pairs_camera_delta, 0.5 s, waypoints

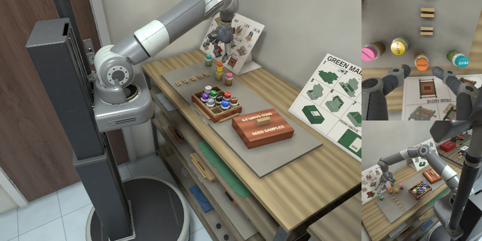R 222 -360 1401, -2 69 72, -46 -65 61, 43, tips 0 -35 176, 30 125 157, 0 32 178, -30 125 157. Base. Camera 1633, -3 -76 -65

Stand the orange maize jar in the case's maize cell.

position x=+3 y=-3 z=+12 rotation rx=+0.2 ry=-0.9 rz=-1.3 grip=+1 thumb thumb_x=+0 thumb_y=+0 thumb_z=+0 index index_x=+0 index_y=+0 index_z=-1 middle middle_x=+0 middle_y=+0 middle_z=+0 ring ring_x=+0 ring_y=-1 ring_z=+0 | base forward=+0 left=+0 turn_left=+0.0
